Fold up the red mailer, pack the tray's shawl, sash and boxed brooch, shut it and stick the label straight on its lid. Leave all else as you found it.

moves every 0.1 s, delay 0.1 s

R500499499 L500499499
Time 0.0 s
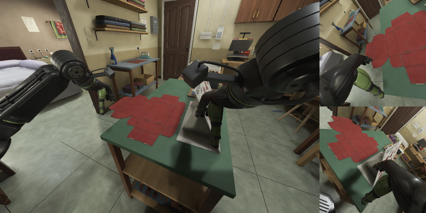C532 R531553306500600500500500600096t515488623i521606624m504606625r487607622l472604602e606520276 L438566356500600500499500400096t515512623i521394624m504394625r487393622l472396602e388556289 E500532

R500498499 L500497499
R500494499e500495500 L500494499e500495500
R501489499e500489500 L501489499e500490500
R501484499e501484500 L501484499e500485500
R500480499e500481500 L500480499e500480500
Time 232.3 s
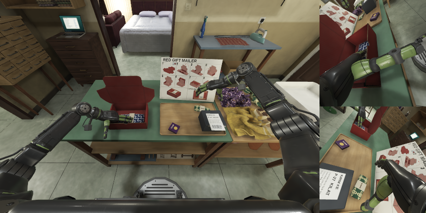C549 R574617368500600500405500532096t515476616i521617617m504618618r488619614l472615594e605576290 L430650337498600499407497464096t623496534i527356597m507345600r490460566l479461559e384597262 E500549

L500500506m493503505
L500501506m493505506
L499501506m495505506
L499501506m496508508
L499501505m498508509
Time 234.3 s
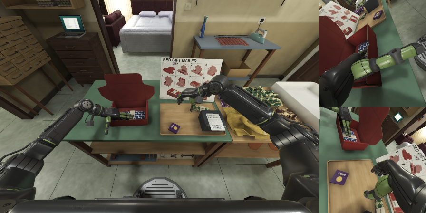C549 R529615349501600500432500574058t515509625i521581626m504581625r488581621l472587610e604584286 L430650342498600500407498464096t623496533i527356597m505346602r490460566l479461559e386598266 E500549

R450500485499519500500t500508500i500495500m500496500r500496500l500496500 Lm500496494
R450501484500519500500t500507499i500495499m500497499l500496500 Lm498496494
R450501484500519500500t500502500i500498500m500498500l500498500 Lm497498496
R451500484500518500500t500507499i500496500m500497500e451509521 Li501496495m497503502
R451500484501519500500t500499500i500502500m500500501e446507519 Li501496494m499505506
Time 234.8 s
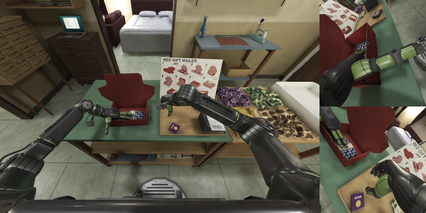C549 R502616340500600499462501592043t515518624i521575625m504576625r488577621l473579609e582591297 L430651342497600499407497464096t623496533i527355596m503343596r490460566l479461559e387598266 E500549

R451501485500518500500e442506515 Li501496494m501505507
R450503488499514500500m500501500 Li500499498m502504506
R452505493498510500500t500499500 Li500499499m503504506
R453506494497508500500 Lm504504506
R452507494497508500500e449491504 Li500499499m504505507
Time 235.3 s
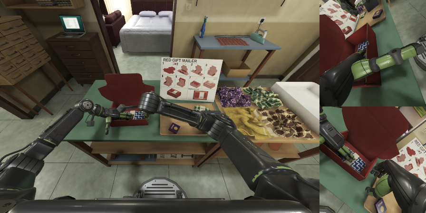C549 R476619335500600496486504599045t515517624i521577625m504577625r488577621l473579609e552593302 L430650342497600499407497463096t623497533i527353593m505344599r490460566l479461559e387598266 E500549

R452507494497508500500e453478507 Li500501501m503509510
R455508495498507500500e457471507 Lm502506506
R469519497499504500500e471479504 Li500502502m500502502
R484531498e487491501 Li500502502m499502502
R495530499e496501499 Lm498505505
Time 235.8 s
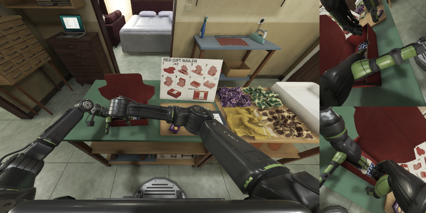C549 R456628333501600493495507600045t515517624i521577625m504577625r488577621l473579609e535583304 L430650342498600499407498463096t623497533i527356596m505344599r490460566l479461559e387598266 E500549

R500522499
R502518498 Lm499508508
R501517498 Lm499509510
R501511499 Lm500508509
Lm501506507
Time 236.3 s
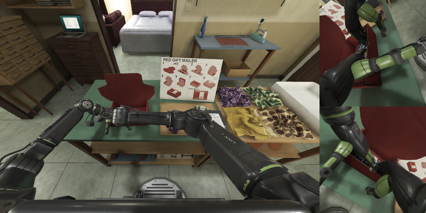C549 R455638333501600493495507600045t515517624i521577625m504577625r488577621l473579609e534587303 L430650342498600499407498464096t623497533i527356596m503346601r490460566l479461559e387598266 E500549

Lm502507508
Lm502507508
Lm503507508
hold
Lm502507507
R502498498 Lm501504503
Lm500502501
Lm499503502
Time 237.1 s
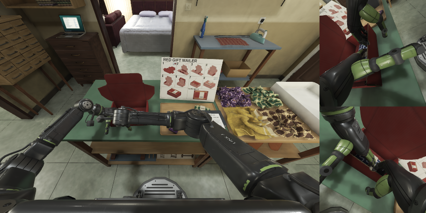C549 R456638333500600493495507600045t515517624i521577625m504577625r488577621l473579609e535587303 L430650342498600499407498463096t623497533i527356596m505346600r490460566l479461559e387598265 E500549

Lm498504504
Lm498506507
Lm498504506
Ri500499500 L500501499m499504506
R501499497
R501499494 Lm501507508
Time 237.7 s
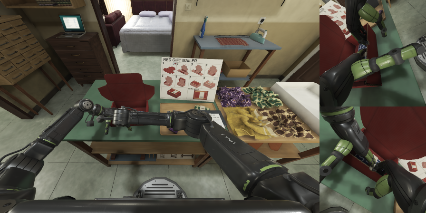C549 R456638333500600493495507600046t515517624i521578625m504578625r488577621l473579609e535587303 L430650342498600499407498464096t623497533i527356596m504345600r490460566l479461559e387598266 E500549

R501499490 Lm501509509
R501499488i500498500m501498499 Lm500507508
R501499487i500497500m501497499
R500500487i500496500m500496499 Lm493506506
R500500487i499495500m500495499r499498500 Lm488503502
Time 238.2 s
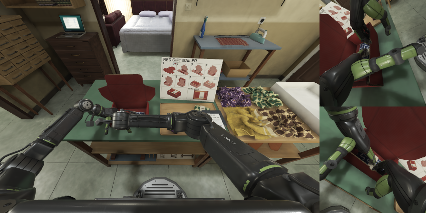C549 R456638328500600493495507600048t515517624i521580626m504580625r488579622l473579609e535588302 L430650342499600500407499464096t623497533i527356596m509346602r490460566l479461559e387598265 E500549

R500500487i499494500m500494499 Lm488501500
R501500489i499493500r500498500 Lm488503501
Lm493504504
Lm498506507
Ri500495499r500501500 Lm504504506
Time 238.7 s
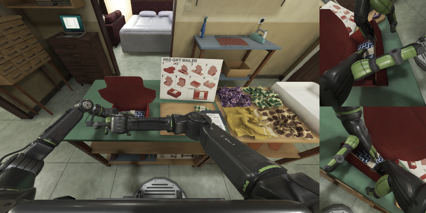C549 R456638325500600493495507600045t515517624i521577626m504577625r488577622l473579609e535589302 L430650342498600499407498464096t623497533i527356596m499345600r490460566l479461559e387598265 E500549

Lm509504506
R501494499t500488500i500509500m500510500r500512500l500511499 L500497499m512505506
R501485501t500476500i501525500m500524500r500522500l500518496e498490504 L500490497m512507507
R502475502t500470497i501538494m500537496r500528498l500525490e499481509 L501485496m509507507
R505470501t500472493i500530491m500531493r500527494l500522489e502475512 L501482497m501503503
